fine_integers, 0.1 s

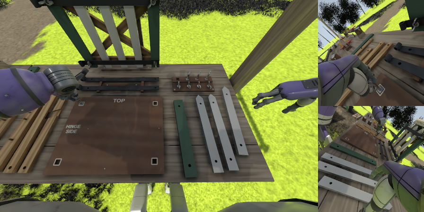R 330 -417 988, 0 0 -100, 27 96 0, 85, tips 15 -4 124, 24 93 126, 6 98 125, -10 40 66. L 433 418 890, 0 7 -100, -35 -94 -7, 2, tips 15 -38 124, 25 -55 126, 6 -55 125, -10 -41 61. Base. Head 0 60. Camera 137 0 1333, 50 0 -87, 0 -100 0
32976,-41689,98777,-4290,-31085,39,8464,1522,-406,12430,2395,9335,12553,609,9783,12532,-978,4035,6619,43254,41827,89003,-30254,5415,135,166,1523,-3822,12383,2455,-5467,12578,590,-5508,12483,-1010,-4089,6081,0,0,0,16,10517

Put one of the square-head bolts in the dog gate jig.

37262,-38216,98077,-4366,-31080,31,6370,1519,810,12425,2394,8220,12549,609,8603,12532,-976,4036,6607,43272,41881,89347,-30256,5415,143,1984,1521,-2950,12415,2456,-6508,12587,640,-6545,12551,-1011,-4009,6499,-8,19,0,19,10488
